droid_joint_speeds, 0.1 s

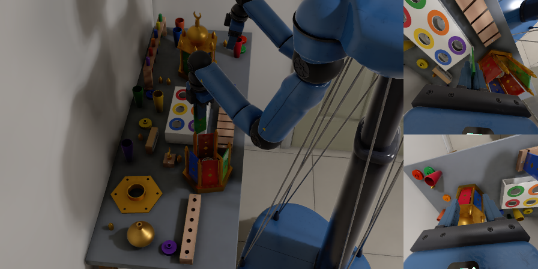R joints 23 4 112 0 -102 -36, 467 -379 213, 23 -9 -97, -21 97 -14, 54. L joints -31 13 94 0 -107 87, 452 -7 168, 0 0 -100, -83 55 0, 8. Torso joints 815. Base. Camera -1 1154 1404, 24 -63 -73, -93 -36 0

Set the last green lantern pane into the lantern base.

[-0.01, 0.00, 0.00, 0.00, 0.00, 0.00, 0.42, 0.41, -0.08, 0.11, 0.03, -0.03, 0.31, 1.00, 0.000, 0.000, 0.000, 0.00]
